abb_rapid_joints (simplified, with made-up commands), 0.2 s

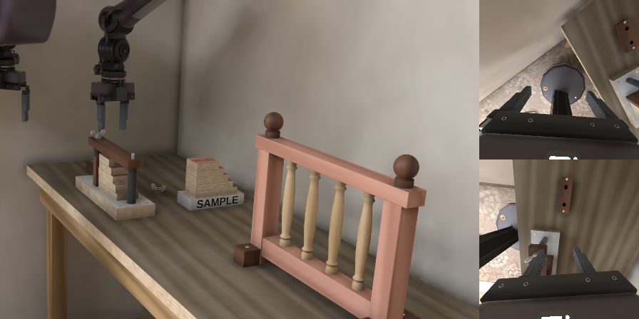R joints 96 30 -124 112 -59 -6 -75, 386 -123 166, 0 0 -100, 89 -45 0, 56. L joints -32 1 -12 136 -18 -105 42, 272 145 179, 0 -1 -100, 24 -97 1, 110. Torso joints 859. Base. Camera -1164 -1055 540, 91 33 -24, 35 -93 7
T_ROB_R: MoveAbsJ [96.4,30.4,-124.3,112.1,-59.2,-6.1,-75.1], v10, fine, tool0;
T_ROB_R: g_MoveTo 55.8;
T_ROB_L: MoveAbsJ [-31.7,1.5,-11.9,136.3,-17.8,-105.4,42.0], v10, fine, tool0;
T_ROB_L: g_MoveTo 110.0;
Set_torso [859.3];
Set_base [0.0,0.0,0.0];

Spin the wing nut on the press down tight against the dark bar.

T_ROB_R: MoveAbsJ [97.4,32.8,-125.9,114.3,-58.4,-6.9,-80.8], v80, fine, tool0;
T_ROB_L: MoveAbsJ [-31.8,1.6,-12.0,136.4,-17.9,-105.4,42.1], v10, fine, tool0;
Set_base [0.0,-0.1,0.0];
